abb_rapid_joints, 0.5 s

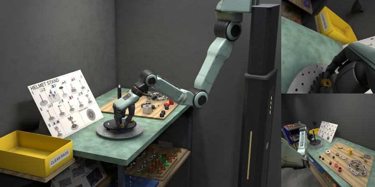R joints -61 24 99 -10 -83 -2, 414 546 64, 17 -5 -98, 53 85 5, 5, tips 19 39 147, 26 75 149, 8 53 79, -13 50 71. Torso joints 627. Camera -607 2163 763, 47 -84 -27, -87 -49 0
MoveAbsJ [-60.9,23.8,98.7,-9.9,-82.8,-2.5], vmax, fine, tool0;
g_MoveTo 5.4;
Set_thumb [18.5,39.0,147.5];
Set_index [25.8,74.6,148.7];
Set_middle [8.2,52.6,78.8];
Set_ring [-13.5,49.9,70.8];
Set_torso [627.3];

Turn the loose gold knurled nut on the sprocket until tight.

MoveAbsJ [-66.5,27.6,92.4,-29.2,-90.0,24.9], vmax, fine, tool0;
g_MoveTo 0.0;
Set_thumb [22.0,70.9,134.6];
Set_index [25.9,47.6,136.9];
Set_middle [8.2,54.0,76.2];
Set_ring [-13.5,51.7,67.7];
